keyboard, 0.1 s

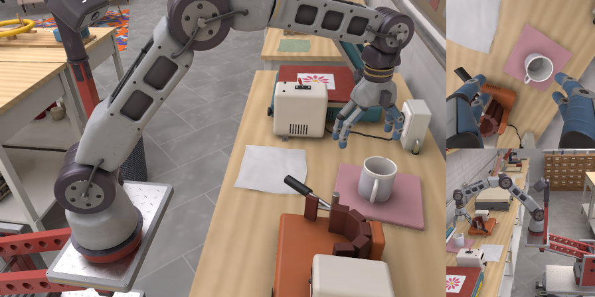R 315 483 710, 1 100 0, 99 -1 16, 116, tips 19 -66 146, 18 66 147, -18 66 147, -18 -66 147. Base. Camera 693, -3 58 82, 100 6 0

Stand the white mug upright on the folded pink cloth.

esc
